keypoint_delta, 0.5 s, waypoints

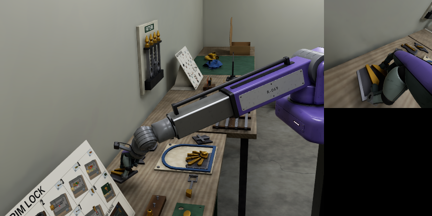R -179 662 1202, -33 94 -8, -21 1 98, 20, tips 17 20 107, 16 78 105, 7 32 70, -7 29 65, -17 31 57. Base. Camera 716, -1 32 95, 100 4 0

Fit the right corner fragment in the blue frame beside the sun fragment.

R569480615529499482512499440t501518494i503482493m500500500r500500499l500500501 B500500500
